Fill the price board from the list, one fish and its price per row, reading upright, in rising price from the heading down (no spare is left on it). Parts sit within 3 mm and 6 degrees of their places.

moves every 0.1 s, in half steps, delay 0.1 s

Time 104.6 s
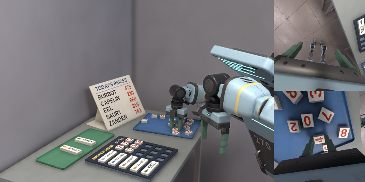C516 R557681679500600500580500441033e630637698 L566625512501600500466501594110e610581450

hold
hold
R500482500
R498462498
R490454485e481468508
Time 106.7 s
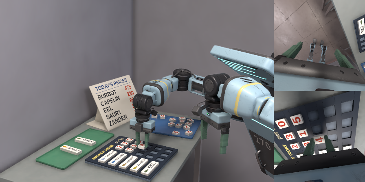C516 R507673608500600500587500452033e557605663 L566625512501600499466501594110e610581450

R488510482
hold
hold
hold
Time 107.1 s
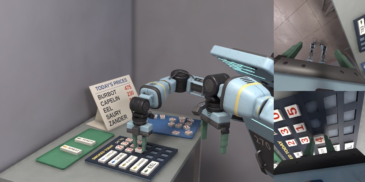C516 R505674606500600500588500452033e556605661 L566625512501600499466501594110e610581450

hold
R500500500
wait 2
R498508500
R498516500
R500518500
R500514500
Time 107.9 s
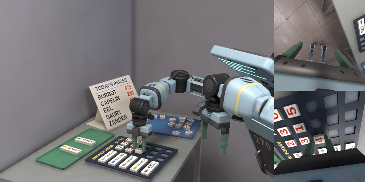C516 R505676606500600500588500452033e556606660 L566625512501600500466501594110e610581450

R500510500
R500508500
R500506500
hold
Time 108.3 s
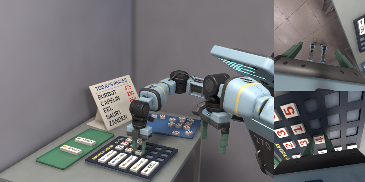C516 R505678606500600500588500452033e555606660 L567625512501600500466501594110e610581450

hold
R500502500500500500510
R500502500500500500507
hold
